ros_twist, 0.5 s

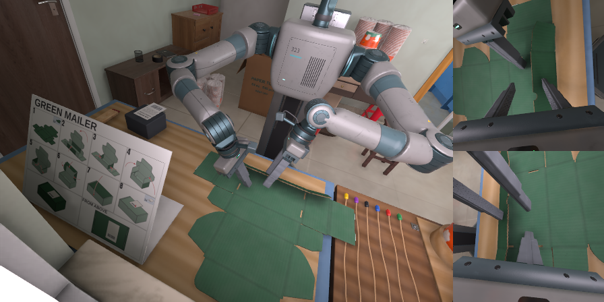R 626 -30 24, -22 43 -88, 93 -17 -32, 0. L 597 32 63, 25 -23 -94, -97 -7 -24, 71. Base. Camera 1110 28 585, -71 -22 -67, -40 91 13

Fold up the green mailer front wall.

right_twist: {linear: {x: 0.000, y: 0.000, z: 0.000}, angular: {x: 0.00, y: 0.00, z: 0.00}}
right_gripper: {position: 0.000}
left_twist: {linear: {x: 0.000, y: 0.000, z: 0.000}, angular: {x: 0.00, y: 0.00, z: 0.00}}
left_gripper: {position: 0.070}
cmd_vel: {linear: {x: 0.000, y: 0.000}, angular: {z: 0.000}}
